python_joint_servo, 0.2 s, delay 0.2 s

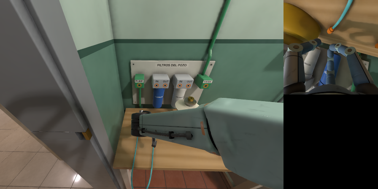R joints -37 2 119 -71 53 28, 476 126 71, 60 -38 -71, 56 83 3, 18, tips 0 -35 147, 5 2 144, -9 5 147. Torso joints 21. Base. Camera 111 213 523, 82 3 -57, 4 -100 0
arm.servo_j([-0.646, 0.042, 2.078, -1.232, 0.930, 0.494])
arm.gripper.move(0.018)
arm.move_thumb(0.000, -0.035, 0.147)
arm.move_index(0.005, 0.002, 0.144)
arm.move_middle(-0.009, 0.005, 0.147)
torso.move(0.021)
base.move(0.000, 0.000, 0.000)

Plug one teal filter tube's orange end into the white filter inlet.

arm.servo_j([-0.532, 0.085, 1.971, -0.938, 0.837, 0.220])
arm.gripper.move(0.017)
arm.move_thumb(0.000, -0.035, 0.146)
arm.move_index(0.004, 0.002, 0.144)
arm.move_middle(-0.008, 0.004, 0.147)
